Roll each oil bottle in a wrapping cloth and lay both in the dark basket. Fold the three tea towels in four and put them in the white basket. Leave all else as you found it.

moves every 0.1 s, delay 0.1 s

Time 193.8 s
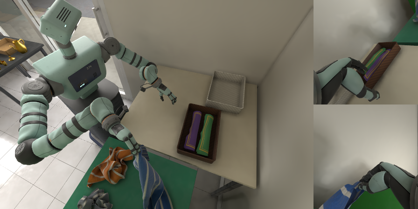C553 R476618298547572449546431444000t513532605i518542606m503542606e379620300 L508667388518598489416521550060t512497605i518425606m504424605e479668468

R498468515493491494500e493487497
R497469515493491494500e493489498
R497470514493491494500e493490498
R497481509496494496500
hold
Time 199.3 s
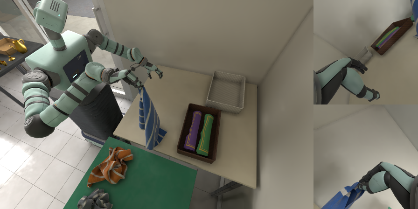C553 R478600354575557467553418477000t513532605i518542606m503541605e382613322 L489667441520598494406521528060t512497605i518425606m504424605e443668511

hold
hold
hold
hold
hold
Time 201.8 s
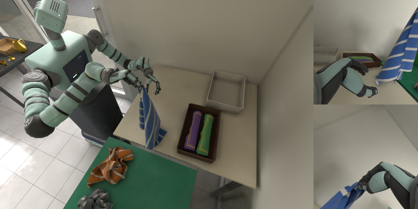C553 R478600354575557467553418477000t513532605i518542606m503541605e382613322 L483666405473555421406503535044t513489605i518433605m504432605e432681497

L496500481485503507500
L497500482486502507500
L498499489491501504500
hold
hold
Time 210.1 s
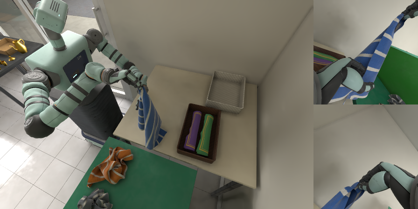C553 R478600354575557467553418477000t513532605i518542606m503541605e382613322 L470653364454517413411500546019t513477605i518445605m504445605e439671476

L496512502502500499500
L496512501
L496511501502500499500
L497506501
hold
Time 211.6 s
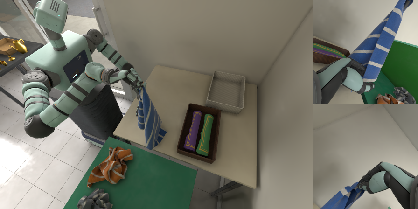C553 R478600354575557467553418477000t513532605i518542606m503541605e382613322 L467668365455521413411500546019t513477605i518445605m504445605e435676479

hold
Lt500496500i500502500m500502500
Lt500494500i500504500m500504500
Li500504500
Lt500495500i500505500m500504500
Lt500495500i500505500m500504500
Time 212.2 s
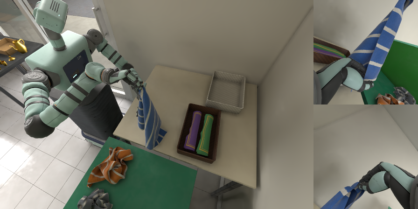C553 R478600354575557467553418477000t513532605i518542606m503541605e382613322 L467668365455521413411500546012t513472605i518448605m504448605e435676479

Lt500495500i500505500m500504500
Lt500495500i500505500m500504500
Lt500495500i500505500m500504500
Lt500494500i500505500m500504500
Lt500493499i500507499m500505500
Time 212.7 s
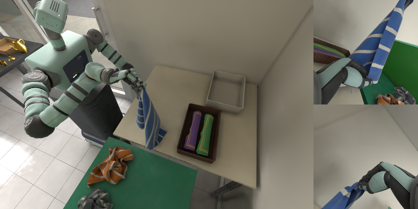C553 R478600354575557467553418477000t513532605i518542606m503541605e382613322 L467668365455521413411500546001t513467605i518454606m504453605e435676479

Lt500494499i500508498m500506500
Lt500496498i499505498m500506499
Lt500492498i499505498m500503498
Lt501482495i498510497m500504497
Lt502473491i498513494m500506496
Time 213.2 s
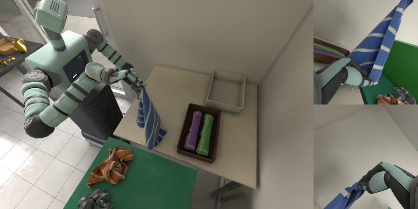C553 R478600354575557467553418477000t513532605i518542606m503541605e382613322 L467668365455521413411500546000t512469606i518457606m504457606e435676479

Lt504469488i498517493m500508496
hold
Lt505471488
hold
Lm502507496
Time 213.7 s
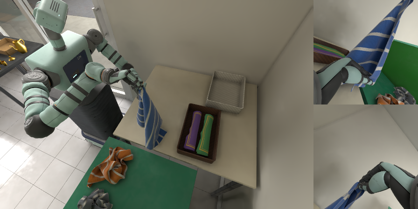C553 R478600354575557467553418477000t513532605i518542606m503541605e382613322 L467668365455521413411500546000t512467606i518456606m502458605e435676479

hold
L499498500
hold
hold
hold
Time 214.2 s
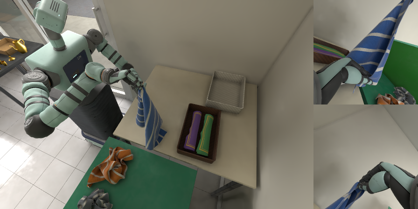C553 R478600354575557467553418477000t513532605i518542606m503541605e382613322 L467668364455521413411500546000t511467606i519456606m504458605e435676478

hold
hold
hold
hold
R498498505 L499497502
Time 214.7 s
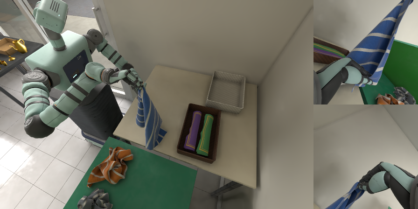C553 R478600354575557467553418477000t513532605i518542606m503541605e382613322 L467668364455521413411500546000t511467606i519456606m504458605e435676478

R494498521500498500500 L501497508502498498500
R490498539500496500500 L505496514505496495500
R489497547500495500500e520500515 L506494517506496494500
R489497547500495500500 L507493518507496494500
R489498544500495501500 L506493518507495495500
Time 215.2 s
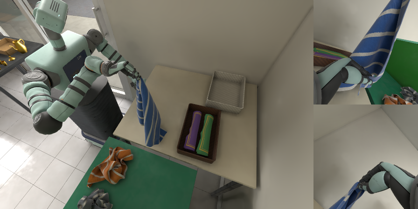C553 R475599370577557471554418480000t513532605i518542606m503541605e388613326 L470667370461530413409503542000t511467606i519456606m504458605e435677481

R489498541500495501500 L506492518506495495500
R490497538500495500500 L506491518506495494500
R490498535500495500500e515499516 L506491518507495494500
R490498531500495501500 L506490519507495494500
R489497528500495500500 L506489519507496494500
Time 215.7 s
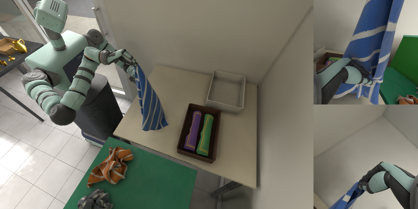C553 R470599391579558479556419485000t513532605i518542606m503541605e398614336 L474664380474545415406508533000t511467606i519456606m504458605e435677486

R489498524500495500500 L506488519507496495500
R490498519500495501500 L506488518506495495500
R490497513500495501500 L506488519506495494500
R490498510500495500500 L505487519507495494500
R491498506500497500500e498497497 L506485520507495492500
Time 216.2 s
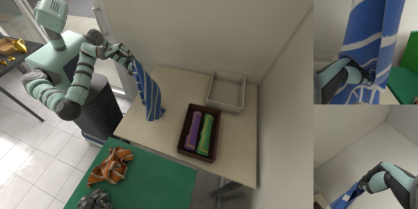C553 R465599402580559486558419491000t513532605i518543606m503541605e402614341 L479658391487557419405514526000t511466606i519457606m504458605e438676491

R491497504 L506483522507494490500
R491497503500500501500 L506480524508493489500
R492497503 L506477525508493488500
R493497503501500501500 L505474525508494488500
R493497503 L505472525508494489500
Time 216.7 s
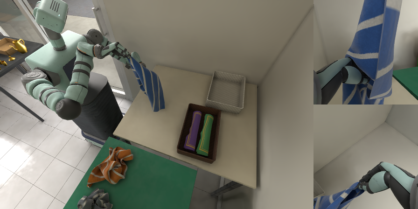C553 R461598404579560487559420491000t513532605i518543606m503541605e403613341 L483649404509569428406531518000t511466606i519457606m504458605e442672496

R492497502500500501500 L504471524508493489500
R492497502 L503471522508493488500
R492497501500500501500 L502471518508494488500
R492497501 L501472515507494489500e512484501
R492498501500500501500 L500473513507495490500
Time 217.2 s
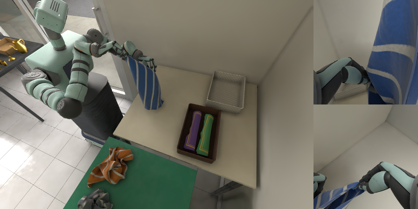C553 R457597405578561488560421491000t513532605i518543606m503541605e403613342 L487634416533574441413548512000t511466606i519457606m504458605e447665499

R493498502 L499473511507497490500
R492497502500500501500 L499473510507498491500
R491497501 L499473510507498491500
R492497501 L498473509507498491500
R492498501500500501500 L498472509507498491500
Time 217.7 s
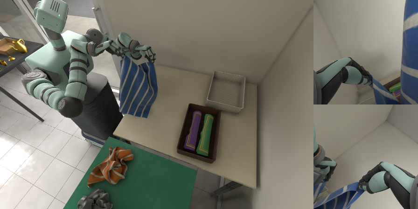C553 R454597406577562488562422491000t513532605i518543606m503541605e404613343 L488620423549573453423561515000t511466606i519457606m504458605e453656499

R492498501e499497499 L497472508507498491500
R492497501 L497472507507498491500
R492497501500500501500 L496472506506498491500
R492498501 L495472505506498491500e508479499
R492498501 L495471504507498490500
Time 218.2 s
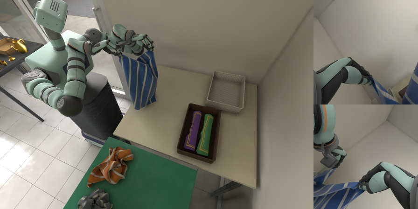C553 R450596406576564488563423491000t513532605i518543606m503541605e404612344 L487605427563569464433571521000t510466606i519457606m504458605e458646497

R492497501 L495473503506498491500
R494497501 L496482501504498495500
hold
R498499501500500501500
hold
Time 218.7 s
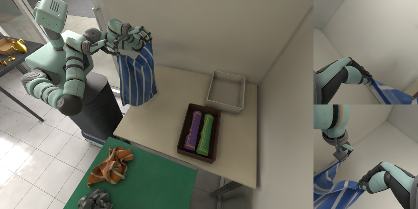C553 R448596407576564488563423491000t513532605i518543606m503541605e405611344 L486596428570565471440576525000t510466606i519457606m504458605e460638495

hold
R498498500
hold
hold
L498498499
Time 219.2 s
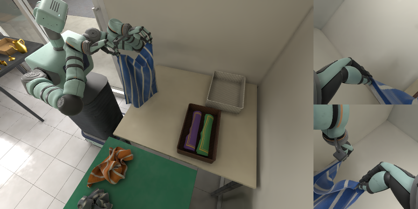C553 R448596407576564488564423491000t513532605i518543606m503541605e405611344 L486596428570565471440576525000t510466606i519457606m504458605e460638495

hold
hold
L498499500
hold
hold
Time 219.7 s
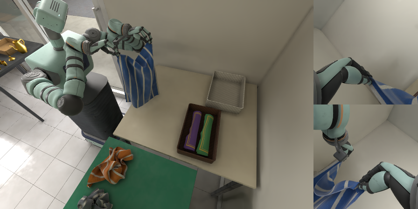C553 R448596407576564488564424491000t513532605i518543606m503541605e405611344 L486596428570565471440576525000t510466606i519457606m504458605e460638495

hold
hold
hold
hold
R498499499
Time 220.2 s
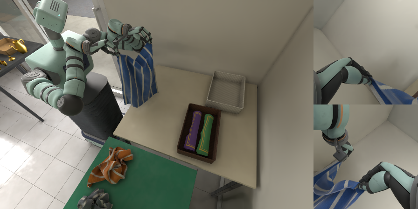C553 R448596407576564488564424491000t513532605i518543606m503541605e405611344 L486596428570565471440576525000t510466606i519457606m504458605e460638495

R501499489500502500500
R504498478500504500500
R506498474500504500500
R506499473500505499500
R506499473500505499500
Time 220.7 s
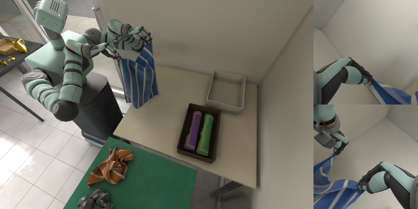C553 R451596397575564484563423487000t513532605i518543606m503541605e401613339 L486596428570565471440576525000t510466606i519457606m504458605e460638495

R506498474500505500500
R506498474500505500500
R505498474500505500500
R505499474500505500500
R506498474500504499500
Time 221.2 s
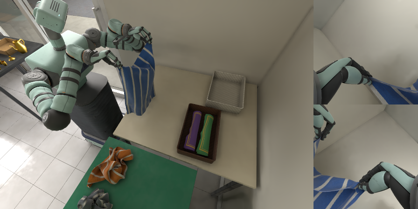C553 R455596382573564477562423481000t513532605i518543606m503541605e393615331 L486596428570565471440576525000t510466606i519457606m504458605e460638495

R507498473500504499500e483501486
R506498474500505500500
R506499474500505500500
R506499476500505500500
R503498486
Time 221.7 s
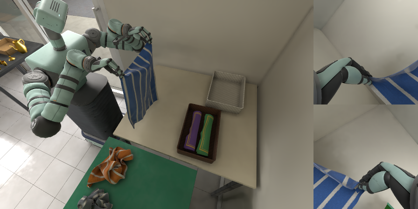C553 R459596367571564471560423476000t513532605i518543606m503541605e385616324 L486596428570565471440576525000t510466606i519457606m504458605e460638495

R500498496
hold
hold
hold
hold
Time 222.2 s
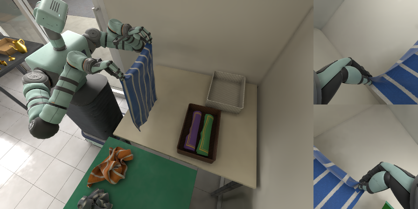C553 R460596364571564470559423475000t513532605i518543606m503541605e383616323 L486596428570565471440576525000t510466606i519457606m504458605e460638495

R499498502
hold
hold
R498499501
hold
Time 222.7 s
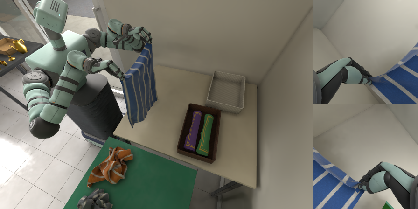C553 R460596365571564470559423475000t513532605i518543606m503541605e383616323 L486596428570565471440576525000t510466606i519457606m504458605e460638495

hold
R499498501
hold
hold
hold
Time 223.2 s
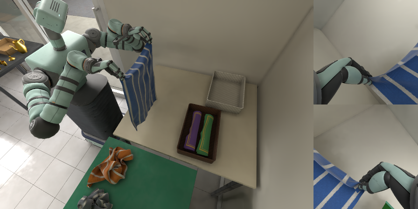C553 R460596365571564470559423475000t513532605i518543606m503541605e383616323 L486596428570565471440576525000t510466606i519457606m504458605e460638495

hold
hold
hold
hold
hold
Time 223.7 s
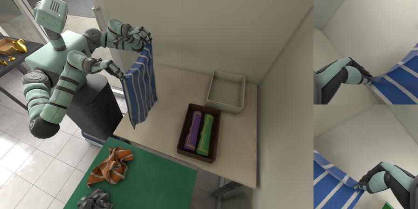C553 R460596365571564470559423475000t513532605i518543606m503541605e383616323 L486596428570565471440576525000t510466606i519457606m504458605e460638495

hold
hold
hold
hold
hold
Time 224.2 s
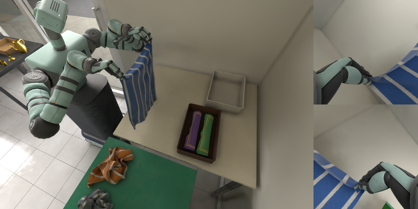C553 R460596365571564470559423475000t513532605i518543606m503541605e383616323 L486596428570565471440576525000t510466606i519457606m504458605e460638495

hold
hold
hold
hold
hold
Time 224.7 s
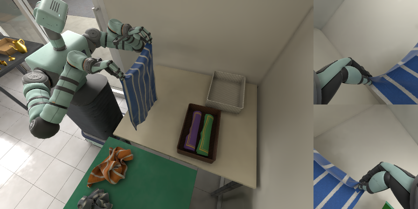C553 R460596365571564470559423475000t513532605i518543606m503541605e383616323 L486596428570565471440576525000t510466606i519457606m504458605e460638495

hold
hold
hold
hold
hold
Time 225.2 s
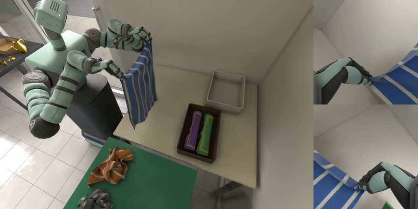C553 R460596365571564470559423475000t513532605i518543606m503541605e383616323 L486596428570565471440576525000t510466606i519457606m504458605e460638495

hold
R490499504501500501500 L490497504
R481500508501500502500 L481496508501501502500
R479500509501500502500 L479496508
R482502508501500502500 L481497507501500502500e499500490
R486503507501500503500 L484498505501499503500
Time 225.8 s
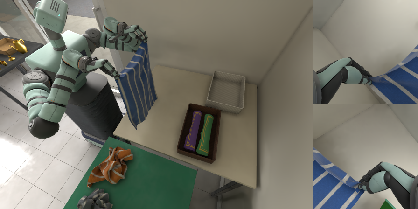C553 R453597368569566471561425474000t513532605i518543606m503541605e383616323 L479595431569567471439575526000t510466606i519457606m504458605e460639492

R488504506501500503500 L487498505501499503500
R490505504501500503500 L490497504501500503500
R492506503501500503500 L492497503501500503500
R494506503501500503500 L494498502501500502500
R496507503501500503500 L496499502502500502500
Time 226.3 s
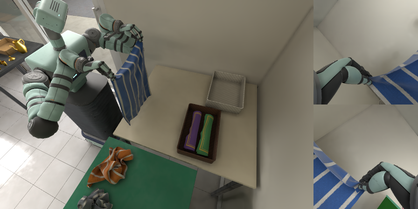C553 R448601370566570473565429473000t513532605i518543606m503541605e383615323 L474595433565571472435571527000t510466606i519457606m504458605e459640484

R499509501501500502500 L498503501502500502500
R502511500501500502500 L501507500501500502500
R504512499501500502500 L503511499500500502500
R506512498501500502500 L505514498500499503500
R508511497501501503500 L507512497501500503500
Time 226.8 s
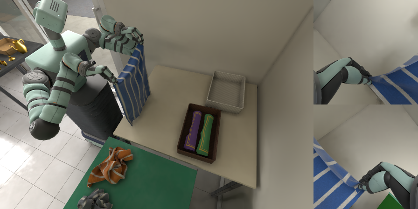C553 R449607370563574474568432472000t513532605i518543606m503541605e383618322 L475600432562574474432567528000t510466606i519457606m504458605e458642484

R510509496501500503500 L510510496502500502500
R513508495501500503500 L513508496501500502500
R515508495501500502500 L515508494501500503500
R516508494501500502500 L516508494501500503500
R517509493501500503500 L516508493501500503500
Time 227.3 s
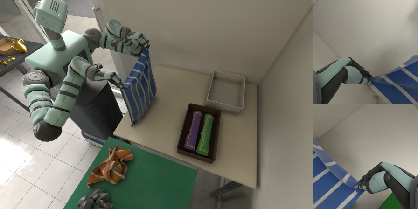C553 R456613367558577475571437470000t513532605i518543606m503541605e383623323 L483606429558578476428563530000t510466606i519457606m504458605e458644489

R517510493501500503500 L516510493501500502500
R516511493501500502500e500504501 L516511494500501502500
R517512494501500502500 L517513494500501502500
R517514494501500502500 L517514493501500502500
R517515493501500502500 L517515493501500503500
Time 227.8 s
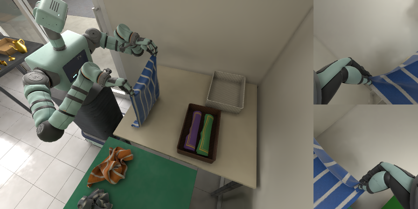C553 R466621362554581477574441468000t513532605i518543606m503541605e383625323 L493614425554581477425559531000t510466606i519457606m504458605e458645493

R518515492501500502500 L517515493501500503500
R517515493501500503500 L517515493501500502500
R517515493501500503500 L517515494501500502500
R516516494501499502500 L516515494501500502500
R516515494501500501500 L516515494500500502500
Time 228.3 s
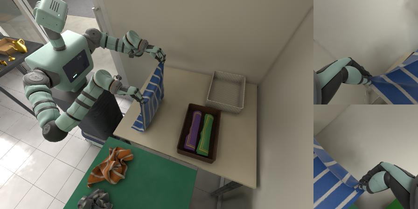C553 R476630358550584479578446467000t513532605i518543606m503541605e385629325 L503623421550584479422554533000t510465606i519457606m504458605e457646494

R516515493501500501500 L516515493500500502500e501500502
R516515494501500502500 L515515493501500502500
R516515494501500502500 L515515494
R515514494501500502500 L515515494500500502500
R515515494e506501505 L515515494500500502500
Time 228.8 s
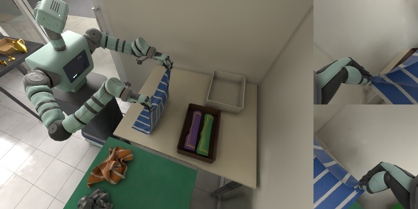C553 R486640354546586481580450466000t513532605i518543606m503541605e388633328 L512633417546586481420550533000t510465606i519457606m504458605e457647494

R515515494501500501500e506501506 L515515494501500502500
R515515494501500502500 L515516494
R515516494501500502500 L515515494500500502500
R515516494501500502500 L515516494501501502500
R515516494501500502500 L515516494501500502500
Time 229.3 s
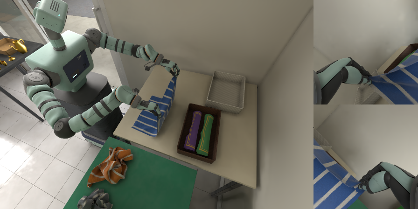C553 R495649350543588482581453465000t513532605i518543606m503541605e391634331 L521642413542589482418546534000t510465606i519457606m504458605e457647491

R514516494500500502500 L514516494
R514516494500500502500 L514516494500500502500
R514515494501500501500 L514516494501501502500
R513514495501500501500 L513514495501500501500
R507508497 L507508497
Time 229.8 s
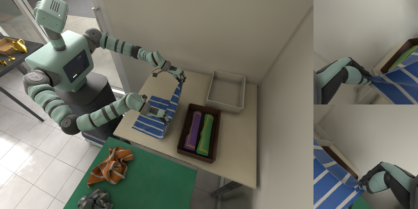C553 R504659347540590483583457465000t513532605i518543606m503541605e396636336 L530653409539591484416542535000t510465606i519457606m504457605e457646487

L501502500500500500500
R498498501 L498498501
hold
hold
hold
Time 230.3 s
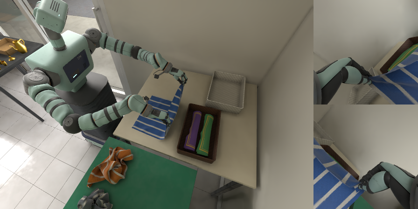C553 R505661346539590483583457465000t513532605i518543606m503541605e397637338 L531654409539591484416542535000t510465606i519457606m504457605e457646485

hold
hold
L499498501
hold
hold
hold
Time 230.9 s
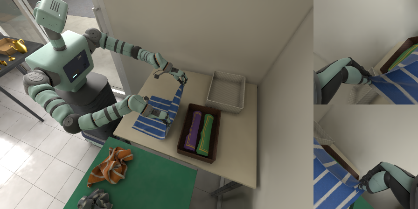C553 R505661346539590483583457465000t513532605i518543606m503541605e397637338 L531654409539591484416542535000t510465606i519457606m504457605e457646485

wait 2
R491500504 L491501504
R483503508 L483504507
R480504509 L480505508
R480505508e490505492 L479506509e496511513
R480507508 L479508509
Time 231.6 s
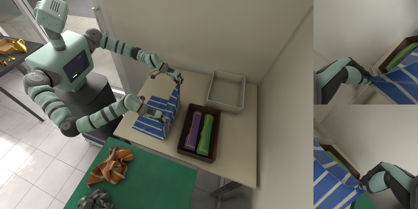C553 R498663349540590483583457465000t513532605i518543606m503541605e393640335 L525657411539591484416542535000t510465606i519457606m504457605e456650489

R479508509 L479510509
R478510509501500501500 L479511509500500501500
R478511509501500502500 L478512509
R478512510 L477513510
R477514510501500502500 L477515510
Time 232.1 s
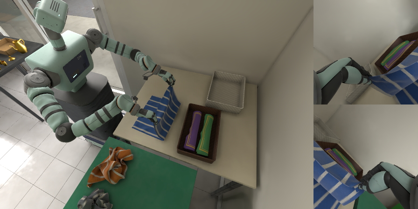C553 R487669354538591484584458464000t513532605i518543606m503541605e387644331 L513663416539591483416542535000t510465606i519457606m504457605e452658497

R476515510e489509496 L476517510501500501500
R477516510500500502500 L476519510
R478517509500500503500 L477520509e489513513
R478517509501500503500 L478520509500500501500
R479517509502500503500 L480520509500500502500
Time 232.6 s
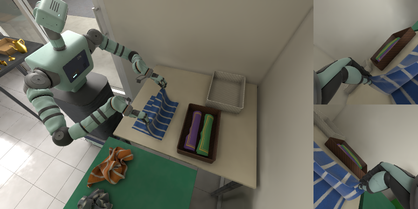C553 R475679359535592485585462464000t513532605i518543606m503541605e380650329 L501674422538591484416541535000t510465606i519457606m504457605e445667505

R480518509502500504500 L480522509501500503500
R481519508502500504500 L480524508502500503500
R482519508502500504500 L481524508502500503500
R484518507501500505500e495506500 L484523507501500503500e490507509
R486517507501500505500e496504500 L486522506501500504500
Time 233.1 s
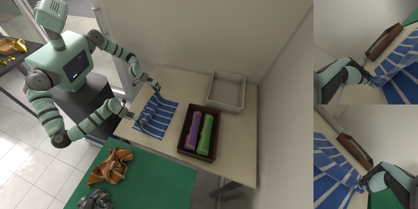C553 R464690364529595488588469463000t513532605i518543606m503541605e374657329 L490688426533593486414536536000t510465605i519457606m504457606e437674511

R488515505502500504500 L488518505502500504500
R489513504502500504500 L490515504502500504500
R490511504502500505500 L491514503502500504500
R492510504502500505500 L492513503502500504500
R494509503502500504500 L494512503501500504500
